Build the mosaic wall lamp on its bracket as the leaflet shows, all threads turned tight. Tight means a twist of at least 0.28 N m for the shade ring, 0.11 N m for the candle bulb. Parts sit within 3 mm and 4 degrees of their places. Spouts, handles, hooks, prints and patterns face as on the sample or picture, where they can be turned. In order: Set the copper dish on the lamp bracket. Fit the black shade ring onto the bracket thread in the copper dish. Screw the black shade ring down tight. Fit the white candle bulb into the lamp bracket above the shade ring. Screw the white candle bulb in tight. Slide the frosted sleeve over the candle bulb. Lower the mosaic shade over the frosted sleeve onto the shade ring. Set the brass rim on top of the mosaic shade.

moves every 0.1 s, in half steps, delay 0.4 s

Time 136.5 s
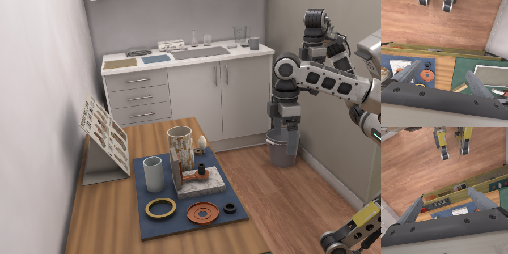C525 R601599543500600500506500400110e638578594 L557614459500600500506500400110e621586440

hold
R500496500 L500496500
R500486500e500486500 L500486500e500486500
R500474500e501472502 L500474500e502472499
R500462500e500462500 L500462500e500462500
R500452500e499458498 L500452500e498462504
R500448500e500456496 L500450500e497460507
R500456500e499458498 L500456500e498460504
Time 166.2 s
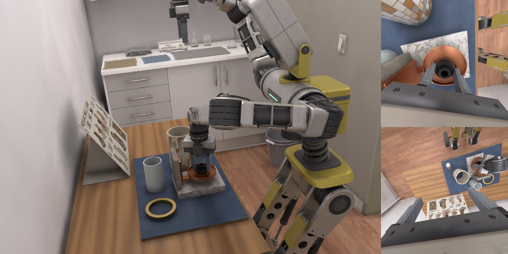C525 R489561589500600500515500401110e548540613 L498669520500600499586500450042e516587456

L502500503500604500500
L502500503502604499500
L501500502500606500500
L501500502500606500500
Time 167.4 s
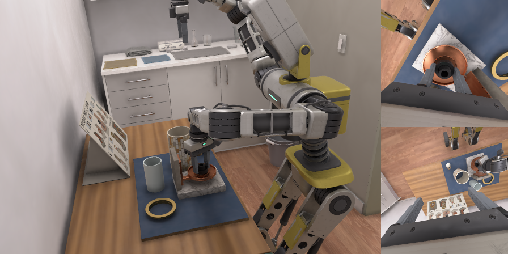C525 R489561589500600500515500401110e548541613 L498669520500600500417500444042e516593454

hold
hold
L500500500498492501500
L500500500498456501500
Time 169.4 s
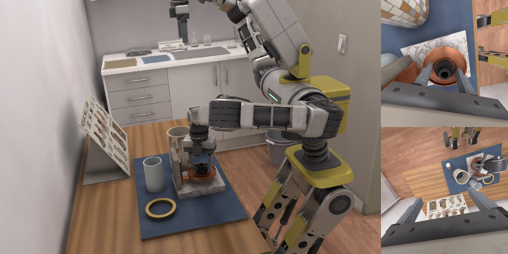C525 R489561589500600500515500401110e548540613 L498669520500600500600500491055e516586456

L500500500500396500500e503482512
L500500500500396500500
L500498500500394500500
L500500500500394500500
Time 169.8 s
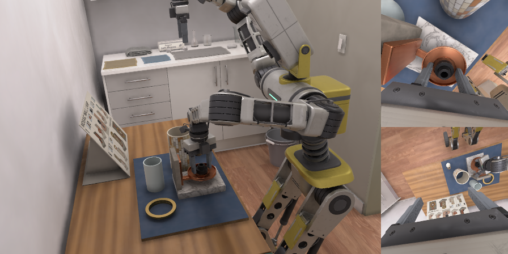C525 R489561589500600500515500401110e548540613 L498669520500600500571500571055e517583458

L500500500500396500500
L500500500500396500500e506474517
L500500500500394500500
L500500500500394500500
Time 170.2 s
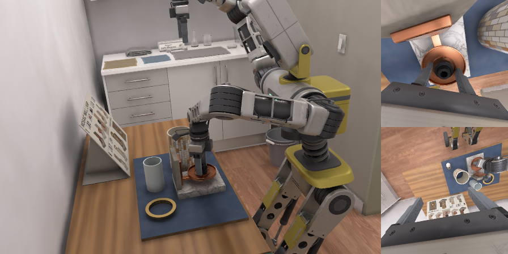C525 R489561589500600500515500401110e548540613 L498669520500600500510500599055e518579460

L500500500500396500500
L500500500500396500500
L501500502499402498500
L500500500500438500500
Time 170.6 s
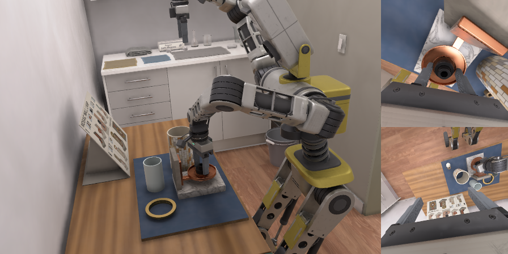C525 R489561589500600500515500401110e548540613 L498669520500600500437500578055e519574464

L500500500500476500500
hold
hold
L500500500500502500485
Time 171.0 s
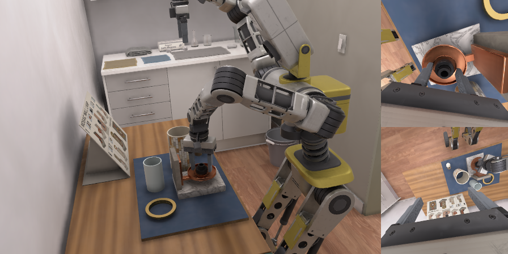C525 R489561589500600500515500401110e548540613 L498669520500600500403500522055e521570467

hold
hold
L500500500500500500495
L500500500500508500500
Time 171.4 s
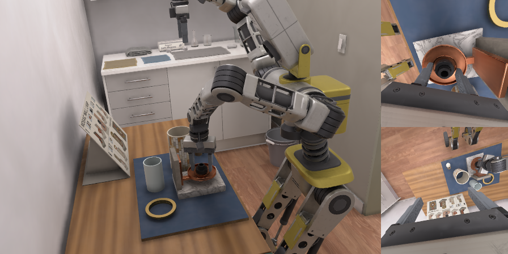C525 R489561589500600500515500401110e548540613 L498669520500600500402500522043e521570468

L500500500500544500500
L500500500500582500500
L500500500500600500500
L500500500500604500500
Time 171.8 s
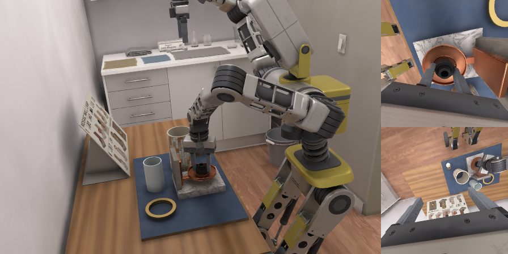C525 R489561589500600500515500401110e548540613 L498669520500600500404500528043e521570467

L498500501500606500500
L498500501500606500500
L498500501500606500500
L498500501500604500500
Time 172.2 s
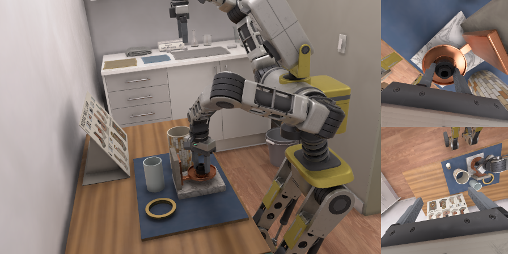C525 R489561589500600500515500401110e548540613 L498669520500600500448500585043e519575463

L497500502500604500500e497514492
L497500502500606500500
L497500502500606500500
L498500504501606502500
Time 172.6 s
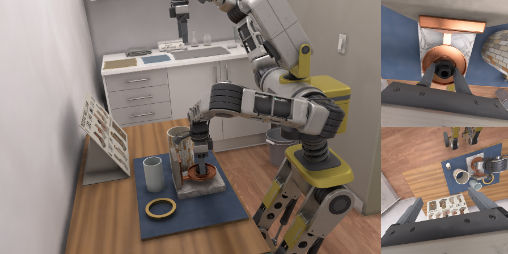C525 R489561589500600500515500401110e548540613 L498669520500600500523500597043e518580460

L498500504501604502500
L498500504500604500500
L498500504502606499500e498510497
L499500506502606499500
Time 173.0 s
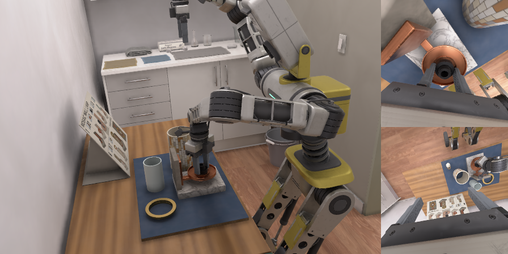C525 R489561589500600500515500401110e548540613 L498669520500600500579500561043e517584457

L500500504502606499500
L500500504502606499500
L500500504502606499500
L500500504502606499500
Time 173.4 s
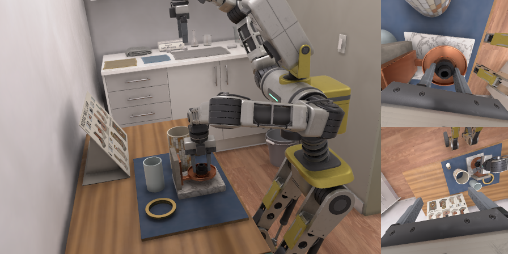C525 R489561589500600500515500401110e548540613 L498669520500600499598500478043e516586456

L502500503502606499500
L502500503502604499500e499508498
L502500503500604500500
L502500503499606498500
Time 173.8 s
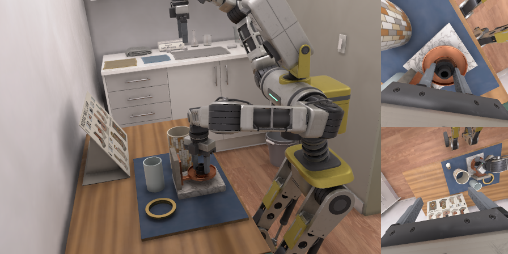C525 R489561589500600500515500401110e548540613 L498669520500600500561500421043e516590455

L504500502499606498500
L503500501499606498500
L503500501499606498500e500502500
L503500501500598500500
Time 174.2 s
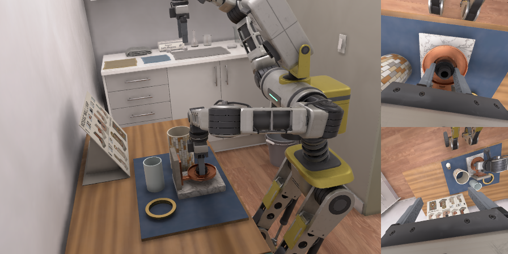C525 R489561589500600500515500401110e548540613 L498669520499600500488500401043e516592454

L503500501500562500500
hold
L502500499499504498500
hold
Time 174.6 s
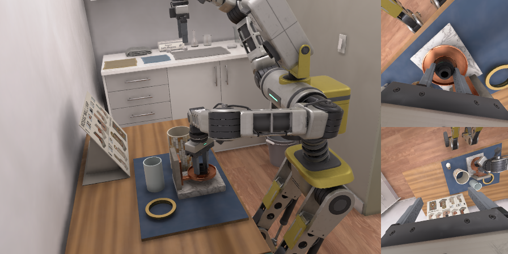C525 R489561589500600500515500401110e548540613 L498669520500600500423500436043e516593453

hold
L502500499500500500512
hold
hold
hold
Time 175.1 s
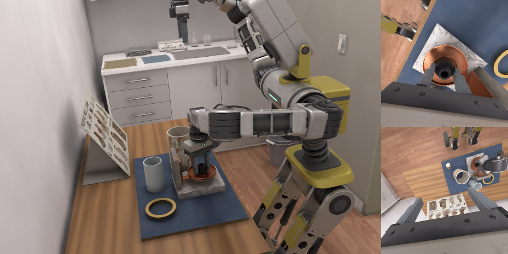C525 R489561589500600500515500401110e548540613 L498669520500600500417500445043e516594453

L498500501500492500500
L500500500500456500500
L500500500500416500500
L500500500500398500500
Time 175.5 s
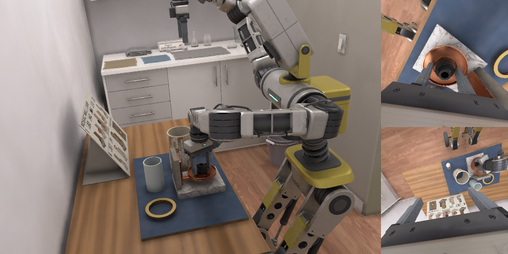C525 R489561589500600500515500401110e548540613 L498669520500600500417500445055e516593453

L500500500500394500500e500488504
L500500500500394500500
L500500500500394500500
L500500500502394499500
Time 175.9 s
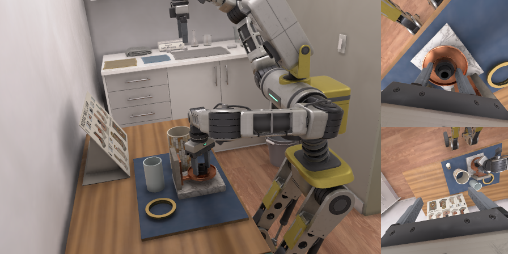C525 R489561589500600500515500401110e548540613 L498669520500600500454500411055e516593454

L500500500502394499500e502486503
L500500500500394500500
L500500500500394500500
L500500500500394500500
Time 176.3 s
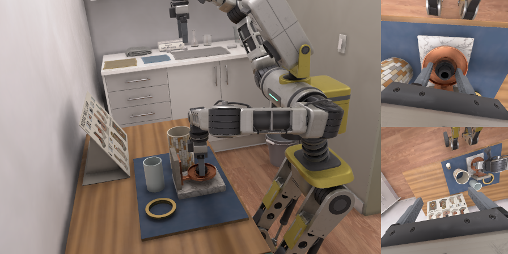C525 R489561589500600500515500401110e548540613 L498669520500600500521500402055e516591454

L500500500500394500500
L500500500500396500500
L500500500500394500500e503482508
L500500500500394500500
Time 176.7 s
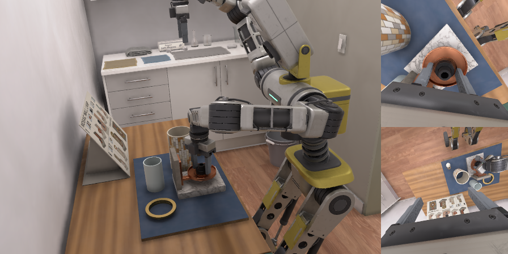C525 R489561589500600500515500401110e548540613 L498669520500600500584500446055e516588455

L500498500500394500500
L500500500500394500500
L500500500500394500500
L501500502500394500500e503480512
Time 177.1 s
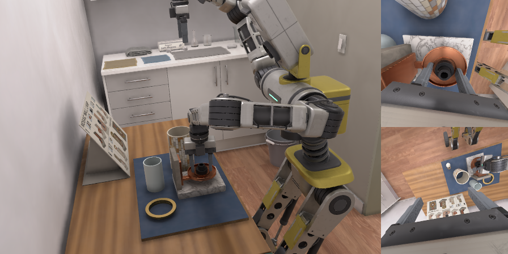C525 R489561589500600500515500401110e548540613 L498669520500600500595500531055e517585457

L500500500500394500500
L500500500500394500500
L500500500500394500500
L500498500500396500500
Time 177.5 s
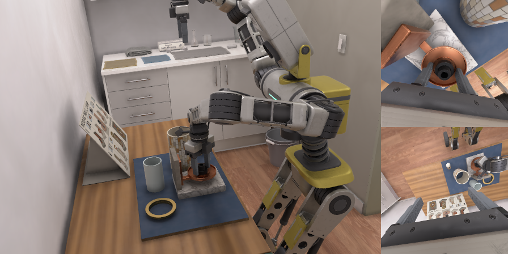C525 R489561589500600500515500401110e548540613 L498669520500600500554500584055e517582459

L500500500500396500500e506476517
L500500500500394500500
L500500500500394500500
L500500500500394500500
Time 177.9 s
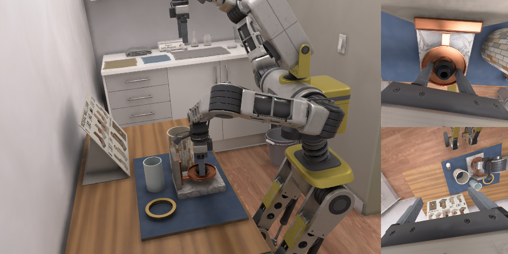C525 R489561589500600500515500401110e548540613 L498669520500600500478500598055e518578461

L500500500500402500500
L500500500500438500500
L500500500500476500500
hold
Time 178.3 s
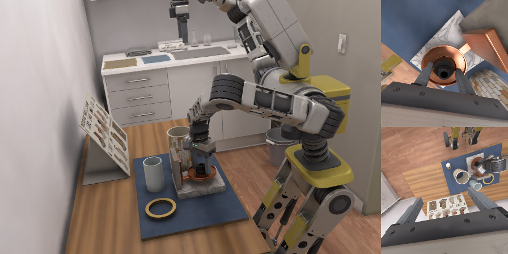C525 R489561589500600500515500401110e548540613 L498669520500600500416500554055e520573465

hold
L500500500500502500483
hold
hold
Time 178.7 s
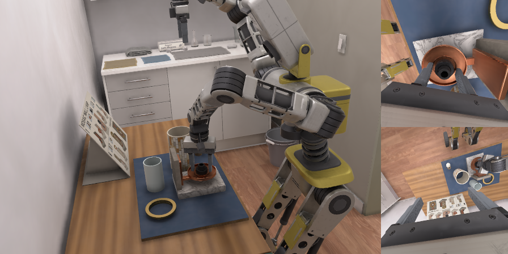C525 R489561589500600500515500401110e548540613 L498669520500600500402500518055e520571467

hold
L500500500500508500500
L500500500500546500494
L500500500500586500500
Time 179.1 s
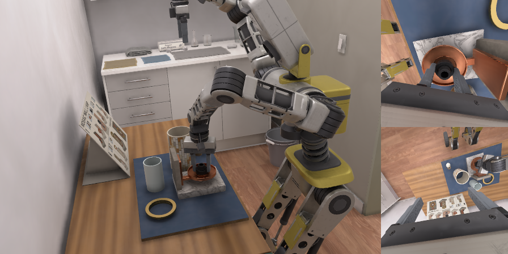C525 R489561589500600500515500401110e548540613 L498669520500600500402500519042e520571467

L500500500500606500500
L500500500500610500500
L498500501500612500500
L498500501500612500500
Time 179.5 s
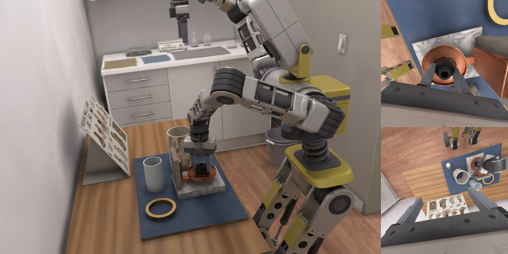C525 R489561589500600500515500401110e548540613 L498669520500600500409500541042e519573465

L498500501500610500500
L498500501500610500500
L498500501500612500500e497514492
L498500501500612500500
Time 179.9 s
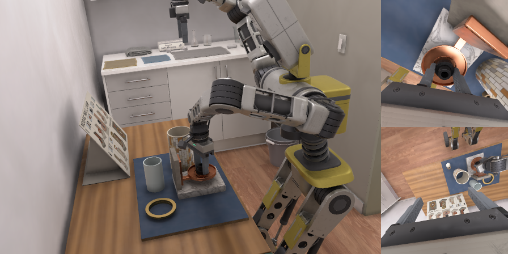C525 R489561589500600500515500401110e548540613 L498669520500600500477500597042e518579460

L499500503500610500500
L499500503500610500500
L499500503500612500500
L499500503500612500500
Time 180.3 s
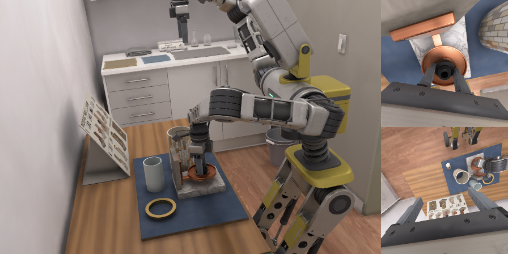C525 R489561589500600500515500401110e548540613 L498670520500600500556500583042e517583458

L499500503500612500500e498512497
L499500503500612500500
L499500503500610500500
L500500504500610500500
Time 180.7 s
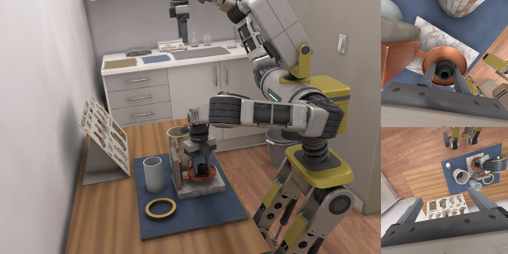C525 R489561589500600500515500401110e548540613 L498670520500600500597500525042e516587456

L500500504500612500500e499506498
L502500503500612500500
L502500503500612500500
L501500502500612500500
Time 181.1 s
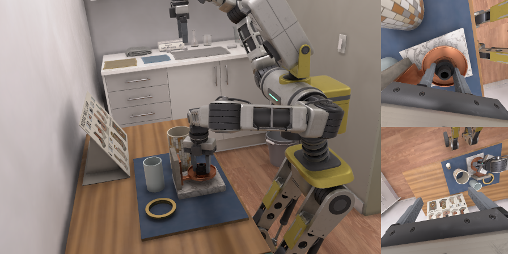C525 R489561589500600500515500401110e548540613 L498670520500600500578500438042e516590455

L501500502500610500500
L501500502500610500500
L501500502500612500500e500502500
L501500502500606500500
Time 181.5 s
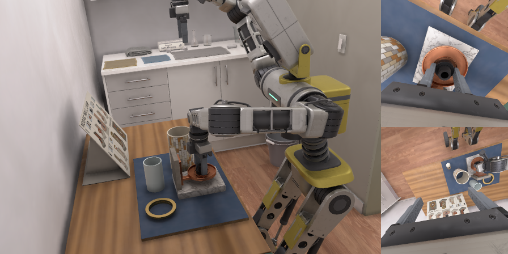C525 R489561589500600500515500401110e548540613 L498670520500600500518500402042e516592454

L501500502500580500500
L501500502500552500500
L500500500500538500500
L500500500500532500500
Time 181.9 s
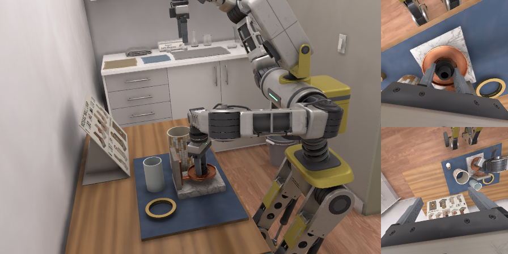C525 R489561589500600500515500401110e548540613 L498670520500600500433500426042e516593454

L500500500500522500500
hold
hold
R502518499500498500460e499510517 L500500500500504500520
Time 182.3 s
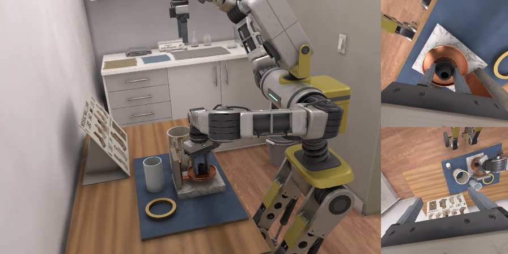C525 R489561589500600500515500401110e548540613 L498670520500600500413500450042e516594453

R505540497500496500460e496522535 L500496500
R509568495500496500460e491538557 L500484500
R511592491500496500500e484554569 L502466499500498500500
R513604490500494500500e478568570 L503446489500484500500
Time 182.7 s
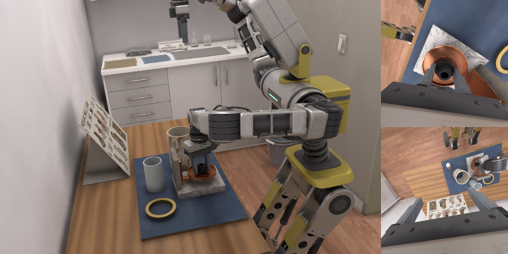C525 R489561589500600500515500401110e548541615 L498670520500600500412500452042e516594453

R513608490500494500500e472576562 L503434475500472500500
R513608490500494500500e471578556 L507434454500468500500
R513606490499494498500e475576546 L511444434499466498500
R513606490497494499500 L514460416499466498500
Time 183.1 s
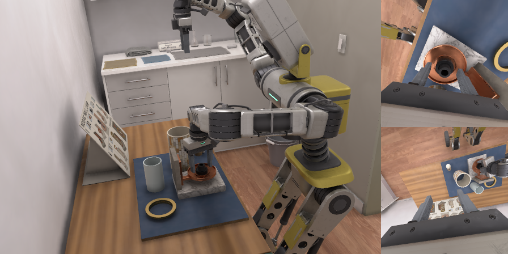C525 R491578587500600500519500402061e544552628 L498665520500600500413500451062e517590452

R513608490500494500500 L515472406500466500500
R514606489500494500500 L516480401500468500500e556486416
R514606492500494500500e491550520 L515482399500468500500e563488419
R514608492500494500500 L515482399499468498500e568496423
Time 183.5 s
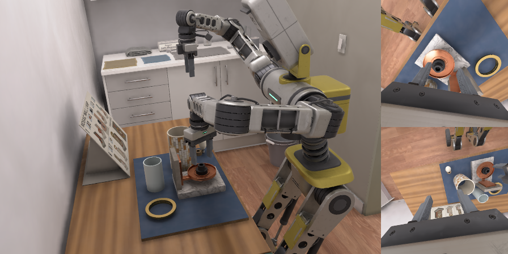C525 R494601585500600500523500403061e539568638 L500652509500600500427500432062e523583439

R513608490500492500500 L517482398499468498500e571506428
R513606490e486546508 L517482398499472498500e574506433
R513606490499496498500e484550508 L517484402500476500500e575508442
R512600493497494499500e486546504 L514486416500476500500
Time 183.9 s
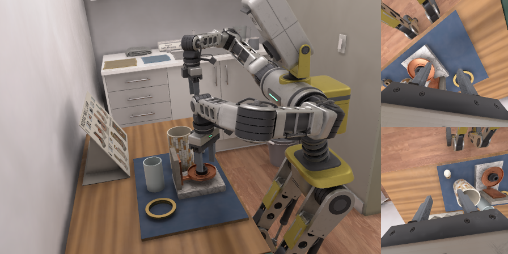C525 R497627583500600500528500404061e537578642 L503647484500600500448500414062e537582421

R510588494498494501500e488534500 L510488433499478498500
R507562496e489524497 L505492459497482499500
R503538498500498500500 L501496483497488499500
R500518500500498500500
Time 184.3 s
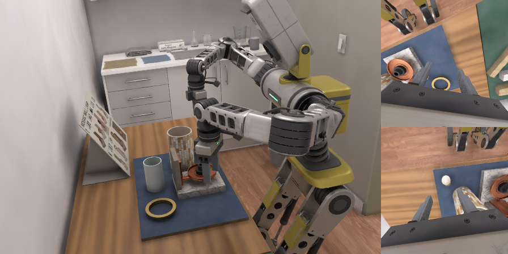C525 R499648581501600500531500405061e534587644 L506643466500600501464501407062e553584408

L500502500500498500500
hold
L500500500
R500502500
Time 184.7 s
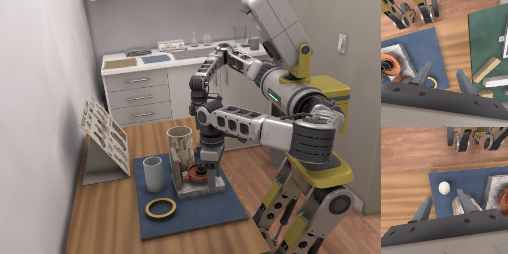C525 R501660580500600500534500406061e532590643 L507642458500600500476500403062e556584406

R500512500
R500524500
R500536500e493522500
R500544500
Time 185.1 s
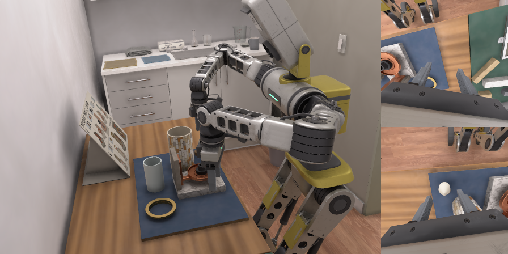C525 R500660580500600500534500406061e532590643 L507642458500600500476500403062e557584406

R500546500
R500544500
R500534500
R500524500
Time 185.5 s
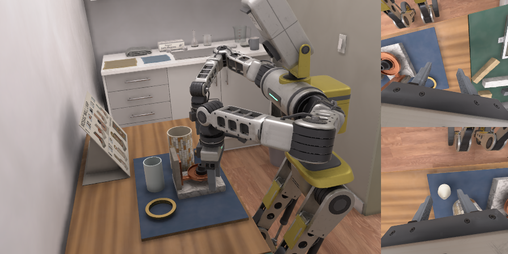C525 R500667580500600500534500406061e531594643 L507642458500600500476500403062e557584406

R500512500
hold
hold
R500500500500500500471
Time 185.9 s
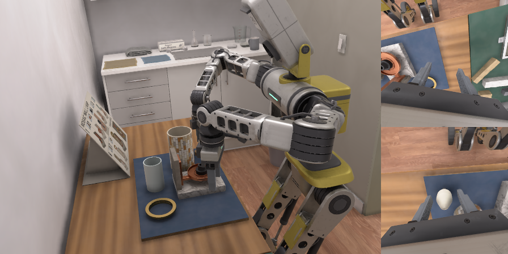C525 R500675580500600500534500406061e529596642 L507642458500600500476500403062e556584406

hold
hold
R500500500500500500497
R500498500
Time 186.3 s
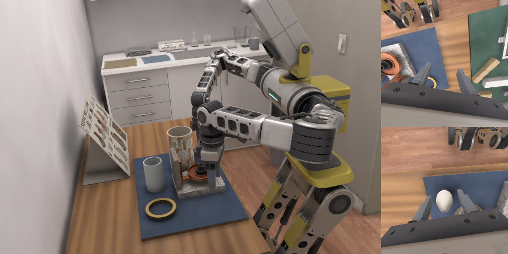C525 R500675580500600500534500406034e529596642 L507642458500600500476500403062e556584406

R500484500
R502468499500498500500
R502454496500490500500
R505446485500480500500
R514446461500470500500
